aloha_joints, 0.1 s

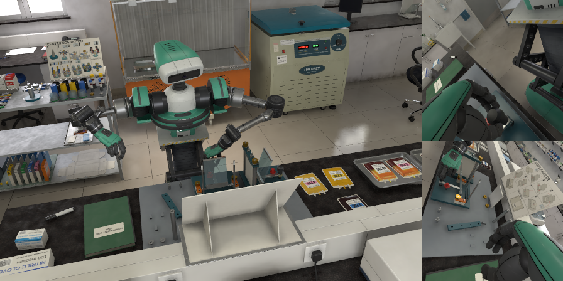R joints 87 84 -53 104 118 -86 -35, 429 -338 314, 0 0 -100, 50 86 0, 27, tips 15 26 124, 24 67 125, 7 67 125, -10 40 66, -21 39 59. L joints 80 66 -82 128 110 -63 -51, 321 103 110, -3 -1 -100, 26 97 -2, 23, tips 15 -28 124, 23 -66 126, 6 -66 125, -10 -43 56, -22 -41 51. Torso joints 239. Base. Camera 1816 -171 1187, -84 15 -52, 21 98 -4
[1.401, 1.158, -1.430, 2.236, 1.912, -1.094, -0.886, 0.24, 0.015, -0.028, 0.124, 0.023, -0.066, 0.126, 0.006, -0.066, 0.125, -0.010, -0.043, 0.056, -0.022, -0.041, 0.051, 1.516, 1.468, -0.928, 1.807, 2.056, -1.502, -0.609, 0.28, 0.015, 0.026, 0.124, 0.024, 0.067, 0.125, 0.007, 0.067, 0.125, -0.010, 0.040, 0.066, -0.021, 0.039, 0.059, 0.239, 0.000, 0.000, 0.000]

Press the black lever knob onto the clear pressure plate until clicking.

[1.380, 1.158, -1.442, 2.233, 1.892, -1.078, -0.898, 0.08, 0.017, -0.055, 0.114, 0.021, -0.050, 0.120, 0.005, -0.054, 0.120, -0.010, -0.042, 0.056, -0.021, -0.041, 0.051, 1.516, 1.468, -0.928, 1.807, 2.056, -1.502, -0.609, 0.27, 0.015, 0.025, 0.124, 0.024, 0.067, 0.125, 0.006, 0.067, 0.125, -0.010, 0.040, 0.066, -0.021, 0.039, 0.059, 0.239, 0.000, 0.000, 0.000]
